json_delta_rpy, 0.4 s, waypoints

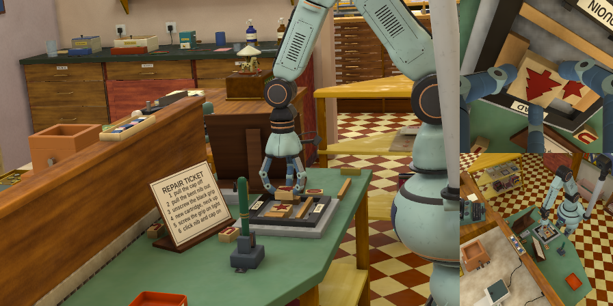R 355 36 77, -1 2 -100, -1 100 2, 49, tips 0 -30 146, 30 16 146, -29 16 146. Base. Camera -140 1678 650, 35 -90 -26, -94 -34 -8

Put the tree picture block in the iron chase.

{"arm": {"position": {"x": -0.5, "y": -0.8, "z": -5.7}, "grip": 0.24, "thumb": {"thumb_x": 0.0, "thumb_y": 4.1, "thumb_z": -1.1}, "index": {"index_x": -10.9, "index_y": -3.5, "index_z": -3.0}, "middle": {"middle_x": 10.7, "middle_y": -3.6, "middle_z": -3.0}}}
